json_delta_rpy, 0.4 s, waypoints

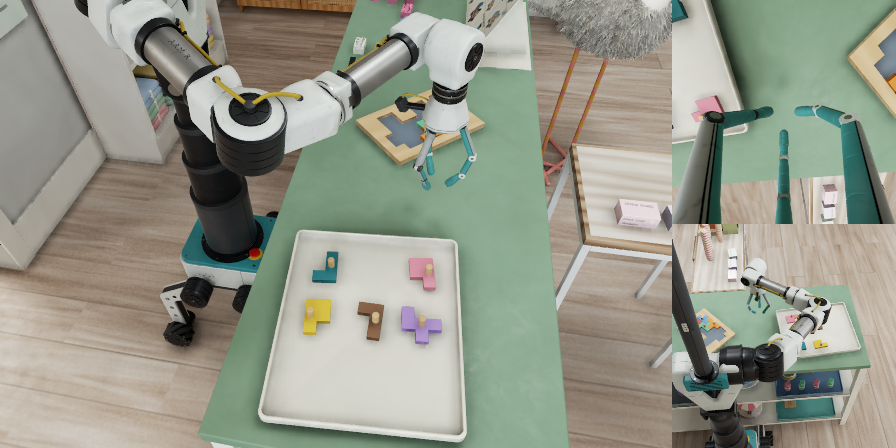R 599 -182 918, 0 0 -100, 58 82 0, 38, tips 0 -25 199, 22 13 199, -22 12 199. Base. Camera 572 -978 1660, -15 65 -75, 98 19 -3

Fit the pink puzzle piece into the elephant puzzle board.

{"arm": {"position": {"x": 6.5, "y": -163.7, "z": -27.0}, "rotation": {"roll": 0.1, "pitch": 0.0, "yaw": -10.5}, "thumb": {"thumb_x": 0.0, "thumb_y": -0.2, "thumb_z": 0.0}, "index": {"index_x": -0.6, "index_y": 0.1, "index_z": 0.2}, "middle": {"middle_x": 0.5, "middle_y": -0.4, "middle_z": 0.2}}}
